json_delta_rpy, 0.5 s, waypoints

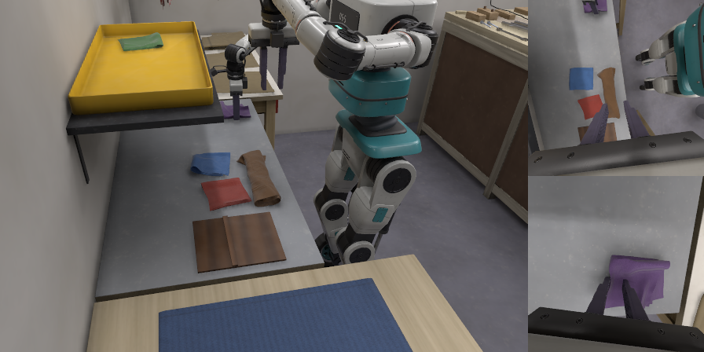R 413 -348 15, -1 -10 -99, -14 -99 10, 30. L 380 94 314, 0 -7 -100, -100 2 0, 36. Base. Camera 657 1172 756, -19 -80 -56, -97 22 1

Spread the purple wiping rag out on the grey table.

{"right": {"position": {"x": -1.3, "y": -5.8, "z": -2.0}, "rotation": {"roll": -1.8, "pitch": 0.0, "yaw": 0.1}, "grip": 0.17}, "left": {"position": {"x": 0.3, "y": -0.2, "z": 0.2}}}
